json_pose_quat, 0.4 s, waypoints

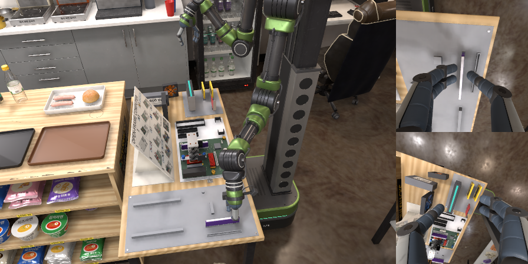R 392 -315 345, 0 0 -100, -91 -41 0, 65, tips 0 -42 145, 12 40 146, -12 40 146. L 327 635 78, 0 -6 -100, 2 100 -6, 18, tips 0 18 146, 12 -17 147, -12 -17 146. Base. Camera 493 1291 1068, -6 -75 -65, -99 11 -4
{"right": {"position": [0.392, -0.315, 0.345], "rotation": [0.000, 0.839, -0.544, 0.000], "gripper": 0.065, "thumb": [0.000, -0.042, 0.145], "index": [0.012, 0.040, 0.146], "middle": [-0.012, 0.040, 0.146]}, "left": {"position": [0.327, 0.635, 0.078], "rotation": [0.003, 0.011, 0.999, -0.030], "gripper": 0.018, "thumb": [0.000, 0.018, 0.146], "index": [0.012, -0.017, 0.147], "middle": [-0.012, -0.017, 0.146]}, "base": [0.000, 0.000, 0.000]}

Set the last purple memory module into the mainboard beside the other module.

{"right": {"position": [0.391, -0.315, 0.345], "index": [0.012, 0.041, 0.147], "middle": [-0.012, 0.041, 0.147]}, "left": {"position": [0.327, 0.634, 0.046], "rotation": [0.001, -0.002, 1.000, -0.029], "index": [0.012, -0.017, 0.146]}}
